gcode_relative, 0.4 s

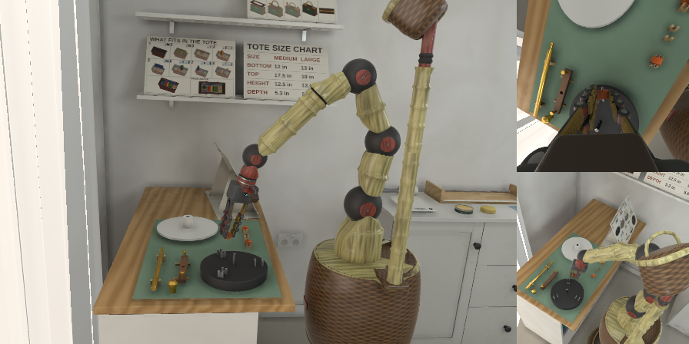R 481 -27 121, 27 -5 -96, -88 -43 -22, 25. Camera 538 1411 714, -10 -96 -26, -99 9 5

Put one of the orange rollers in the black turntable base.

G91 G1 X12.9 Y29.8 Z-15.0 A0.2 B-0.4 C3.5 S15.0
